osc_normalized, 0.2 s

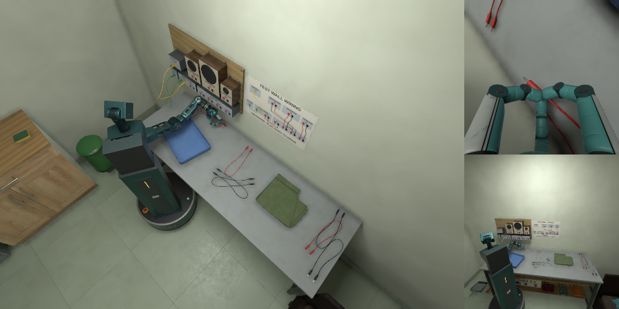R 232 -600 53, -48 -34 -81, 62 53 -58, 2, tips 0 -7 134, 8 5 137, -10 6 137. Base. Camera -979 -355 1620, 50 -14 -86, -29 -96 0

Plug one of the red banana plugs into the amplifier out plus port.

[-0.146, 0.180, 0.085, -0.012, 0.358, -0.158, 1.00, 0.000, 0.008, -0.005, -0.010, -0.007, -0.010, 0.007, -0.003, -0.005, 0.000, 0.000, 0.000]
